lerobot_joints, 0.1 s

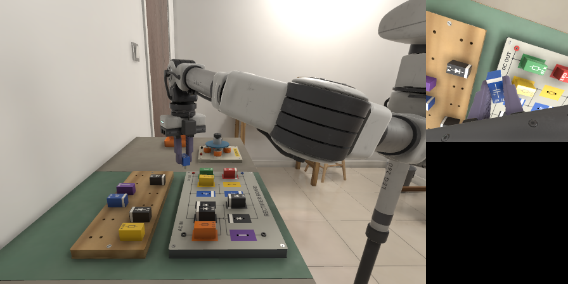R joints -33 101 81 94 79 97 -2, 749 -141 91, 1 0 -100, -87 -49 -1, 19. Torso joints 526. Base. Camera 690 415 307, -4 -96 -29, -100 3 1
{"j1.pos": -32.7, "j2.pos": 100.9, "j3.pos": 81.4, "j4.pos": 94.4, "j5.pos": 79.2, "j6.pos": 97.4, "j7.pos": -2.3, "grip.pos": 17, "t1.pos": 526.2, "forward.pos": 0.0, "left.pos": 0.0, "turn_left.pos": 0.0}

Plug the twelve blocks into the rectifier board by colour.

{"j1.pos": -37.1, "j2.pos": 99.3, "j3.pos": 78.9, "j4.pos": 101.4, "j5.pos": 78.9, "j6.pos": 98.8, "j7.pos": 21.8, "grip.pos": 0, "t1.pos": 526.2, "forward.pos": -0.1, "left.pos": 0.2, "turn_left.pos": 0.0}
